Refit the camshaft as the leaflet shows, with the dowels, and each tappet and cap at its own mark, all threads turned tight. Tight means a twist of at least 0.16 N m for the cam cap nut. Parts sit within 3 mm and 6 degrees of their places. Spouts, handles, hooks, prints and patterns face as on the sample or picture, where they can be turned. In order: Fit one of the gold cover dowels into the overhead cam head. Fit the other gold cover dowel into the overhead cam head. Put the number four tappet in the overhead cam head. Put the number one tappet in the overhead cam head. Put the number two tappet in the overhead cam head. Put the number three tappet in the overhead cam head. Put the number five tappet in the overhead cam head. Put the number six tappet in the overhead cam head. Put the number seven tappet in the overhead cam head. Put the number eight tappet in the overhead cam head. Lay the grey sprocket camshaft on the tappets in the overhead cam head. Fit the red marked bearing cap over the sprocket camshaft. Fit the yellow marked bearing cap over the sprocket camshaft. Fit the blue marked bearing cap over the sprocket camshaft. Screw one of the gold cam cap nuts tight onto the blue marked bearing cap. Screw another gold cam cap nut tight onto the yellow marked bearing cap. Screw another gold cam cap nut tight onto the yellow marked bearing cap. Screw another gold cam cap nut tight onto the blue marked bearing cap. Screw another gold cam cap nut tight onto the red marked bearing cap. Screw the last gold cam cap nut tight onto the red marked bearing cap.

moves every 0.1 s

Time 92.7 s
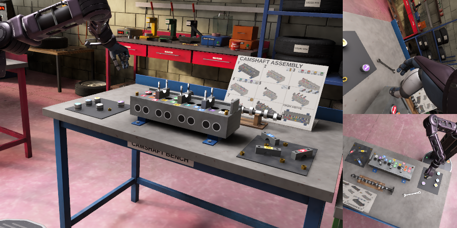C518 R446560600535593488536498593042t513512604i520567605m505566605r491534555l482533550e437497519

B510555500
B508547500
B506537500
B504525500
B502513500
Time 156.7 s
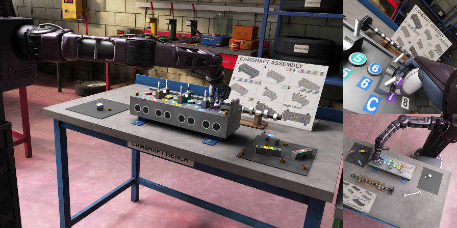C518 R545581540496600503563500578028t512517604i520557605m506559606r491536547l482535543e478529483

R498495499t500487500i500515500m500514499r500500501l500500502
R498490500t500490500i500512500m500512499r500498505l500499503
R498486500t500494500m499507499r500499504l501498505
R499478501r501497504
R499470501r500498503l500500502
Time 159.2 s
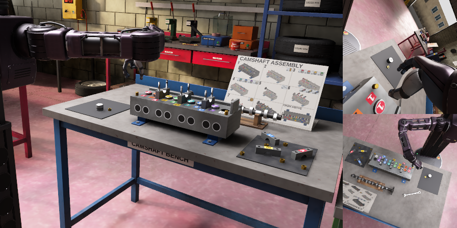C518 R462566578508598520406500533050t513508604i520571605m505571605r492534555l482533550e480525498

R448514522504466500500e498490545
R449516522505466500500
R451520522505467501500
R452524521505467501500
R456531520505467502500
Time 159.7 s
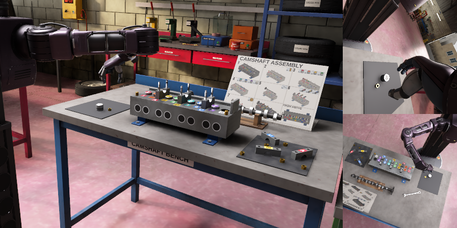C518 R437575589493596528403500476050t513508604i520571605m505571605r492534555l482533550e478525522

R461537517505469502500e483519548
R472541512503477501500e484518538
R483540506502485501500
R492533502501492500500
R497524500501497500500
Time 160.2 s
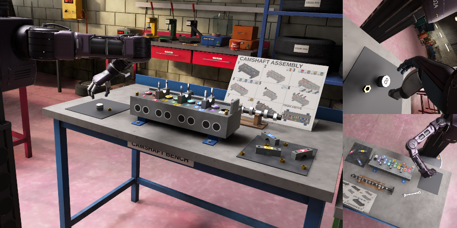C518 R424594595480594527418499443050t513508604i520571605m505571605r492534555l482533550e471534539

R499512500
hold
hold
hold
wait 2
R500500498
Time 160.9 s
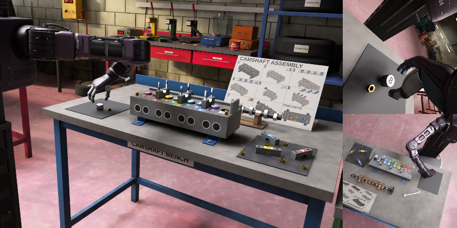C518 R424597595480594528418500443050t513508604i520571605m505571605r492534555l482533550e471536539

hold
hold
hold
R499506500500498500500t500505500i500495500m500495500
R499512500500497500500
R499514500t500505500i500495500m500495500
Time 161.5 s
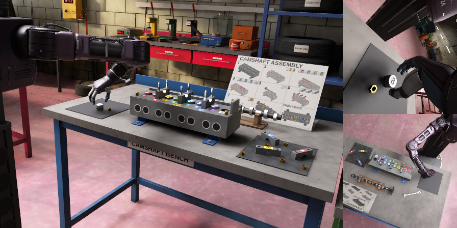C518 R424599595480594527419500441044t513511604i520567605m505567605r492534555l482533550e470537540

R499512500t500504500i500495500m500495500
R499509500t500504500i500495500m500495500
R499505500t500504500i500495500m500495500
R499502499t500504500i500495500m500495500
Rt500504500i500495500m500495500
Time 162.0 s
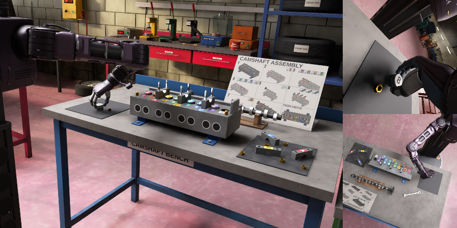C518 R424603595480594527419500441032t513516604i520561605m505561605r492534555l482533550e470540540

R499500499t499504500i500495500m500495500
Rt500499500i500495500m501500500
Rt500505499i499498499m500498499
Rt501515496i499495498m500494497r500500498l500500498
Rt502525493i498491497m499490496l501500498
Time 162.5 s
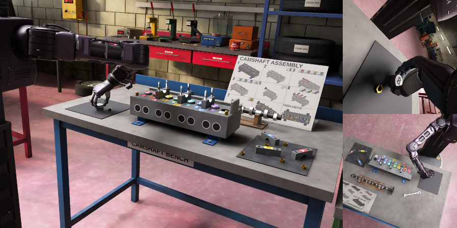C518 R425604595480594527419500441027t513518604i520557605m505558605r492534555l482533550e470540540

R499497500t502518495i499493498m500492497r500500497
R499493500t502517496i499492498m500491498l501501498
R499487500t501517495i499491498m500491497r500500498
R499479499t501518495r500500498l500500498e503486498
R499469499t501519495r500500498l500500498
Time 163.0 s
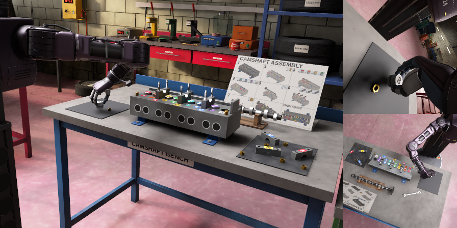C518 R425599595480594527419500441025t513519604i520557605m505558605r492534551l482534547e470537540

R499460500t501521494i498490497m499489496r500500498
R498454500t502524493i498489497m499488496r500500498l500500498
R498450500t502524492i498488496m499488495r500501498
R499447499l500501498e502472495
R499445499e500464496
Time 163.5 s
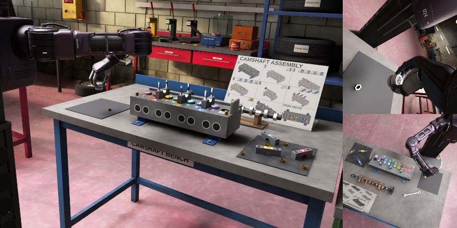C518 R425577595480594528419500441024t513520604i520556605m504557605r492534549l482534544e472526538

R499448499e498469499
R498453500500499500500r500501499l500501499e497474499
R498462500e496475499
R499471500e495475500
R499481500e496481499
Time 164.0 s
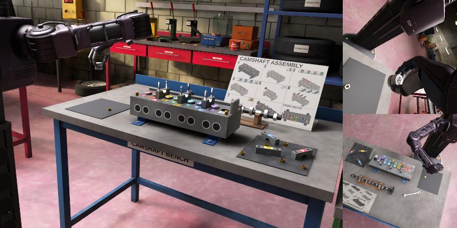C518 R425556595479594528420500440024t513520604i520556605m504557605r492535547l482535542e470512537

hold
hold
hold
Rt501524492m501488495r499501499
hold
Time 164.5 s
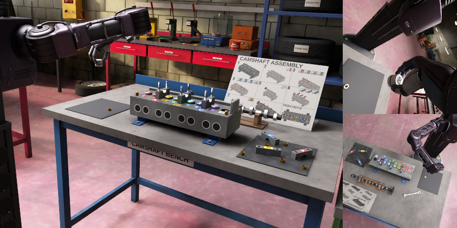C518 R425554595479594527420500440024t513520604i520556605m505557605r491536547l482535542e470510537

hold
R498500499
hold
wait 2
B500498500
B500492500
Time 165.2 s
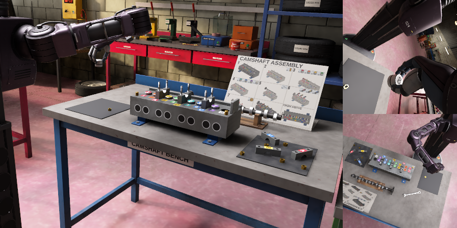C518 R424554595479594527420500440024t513520604i520556605m506558605r491536547l482535542e470510537

B501482500
B501472500
B501464500
B501457500
B501451499
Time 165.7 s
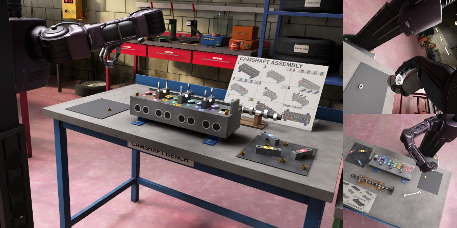C518 R439554590479594527420500440024t513520604i520556605m506558605r491536547l482535542e485510531

B501445499
B502441500
B502439500
B502439500
B502440500
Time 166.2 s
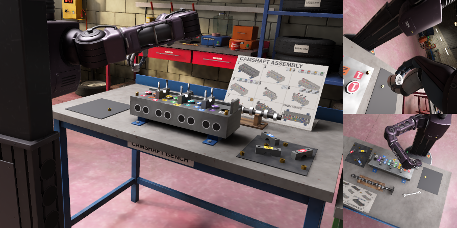C518 R469554579479594528420500441024t513520604i520556605m506558605r491536547l482535542e514510520

B502442500
B501447499
B501451499
B501459500
B501466500
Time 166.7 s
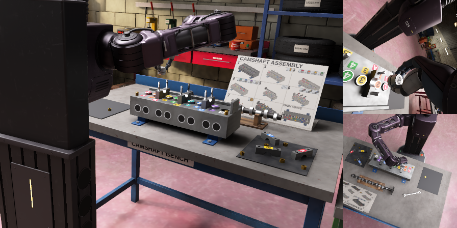C518 R495554569479594528419500441024t513520604i520556605m506558605r491536547l482535542e539510511

B501474500
B501483500
hold
hold
hold
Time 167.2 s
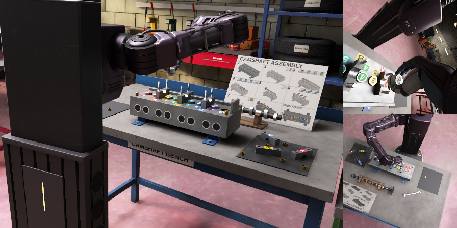C518 R502554566479594528419500441024t513520604i520556605m506558605r491536547l482535542e547510508

hold
hold
hold
hold
hold
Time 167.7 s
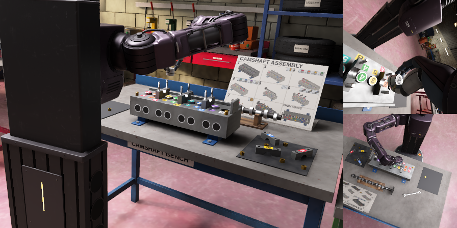C518 R502554566479594528419500441024t513520604i520556605m506558605r491536547l482535542e547510508

R499491499500502500500
R501484497500506500500
R509481493500515500500
R516484488500524500500
R521491484500530500500e516499455
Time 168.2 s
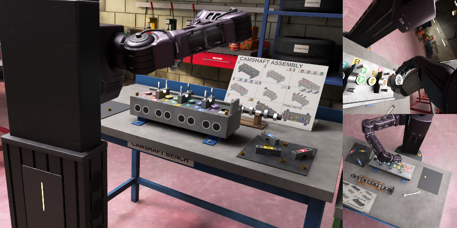C518 R505548564485594531410500457024t513520604i520556605m506558605r491536547l481535542e550508501

R522498484500532500500e514500453
R521501485500533500500
R521503485500533500500
R521505485500533500500i499489497m499487495
R521506485500533500500
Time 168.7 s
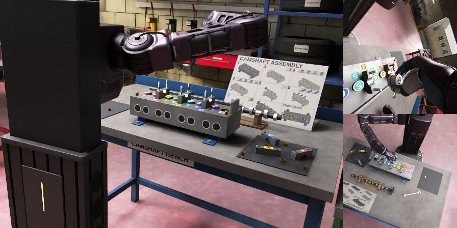C518 R516548557502594534400500506024t513520604i520556605m506558605r491536547l481535542e555511478

R520506486500532500500
R520507487500533500500
R520508487499533500500
R521508487499533500500
R521508487500533500500
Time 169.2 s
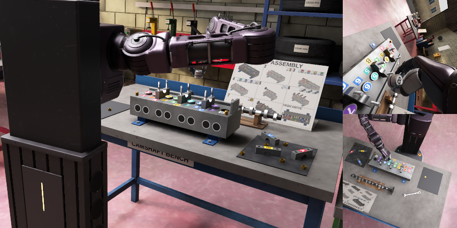C518 R529553550521594527422500563024t513520604i521556605m505558605r491536547l481535542e556518462

R521509487500533500500
R521510488500534500500
R520510488500533500500
R520511489500533500500
R520512489499533500500
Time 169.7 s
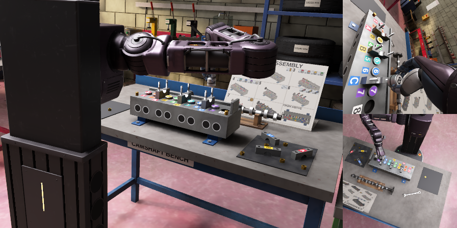C518 R540558543532594512468499595024t513520604i521556605m505558605r491536547l481535542e554525454

R520513489499533500500
R519514489500533500500
R519516490500534499500
R517518491500533499500
R514523493500531500500
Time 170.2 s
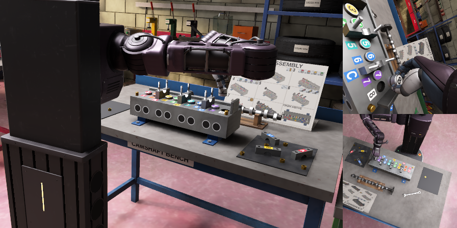C518 R549565537533594494519500598024t513520604i521556605m505558605r491536547l481535542e555526455

R511526495500528500500
R506524497500519500500e502495514
R502520499500510500500e501496509
R500511500
hold
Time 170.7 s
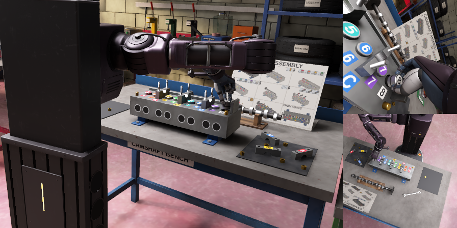C518 R553576535529594483551500586024t513520604i521556605m505558605r491536547l481535542e556524460

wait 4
R499499501
hold
hold
hold
R498500500
R497500501
R497501501501499500500
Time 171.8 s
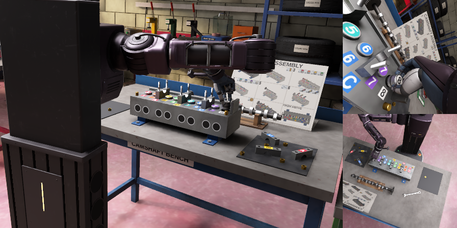C518 R553576535529594483550500586024t513520604i521556605m505558605r491536547l481535542e556524461

R498502500
R499504500
R499504500
R499504501
R499505500
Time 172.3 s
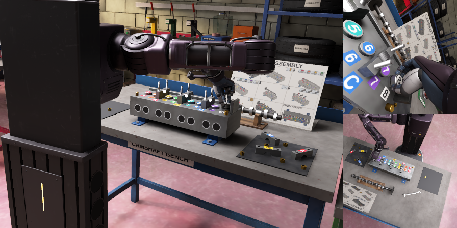C518 R553578535529594484550499587024t513520604i521556605m505558605r491536547l481535542e556525460

R499506500
R499505500
R498503500
R498501500
hold
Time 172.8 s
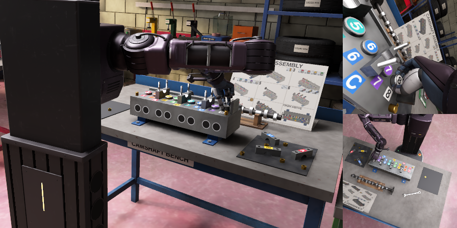C518 R553580535529594484550499587024t512520604i521556605m505558605r491536547l481535542e556525461

R499500500
hold
Rt502518495i498492498m500490496
Rt501506499i499497499m500496499
Rt500499500i500501500m500501500
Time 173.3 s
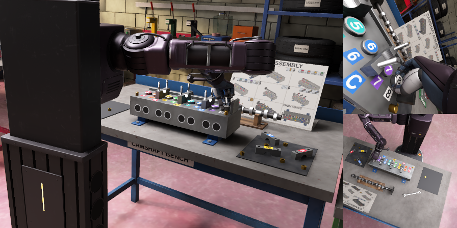C518 R553581535529594484550499587026t513519604i520556605m505558605r491536547l481535542e556525461

Rt500497500i500503500m500503500
Rt500496500i500505500m500505500
R499497500t500492500i500510500m500509500r500499504l500499503
R499495500t500494500i500508500m500506500r500499503l500499502
R499491501r500498506l501498505
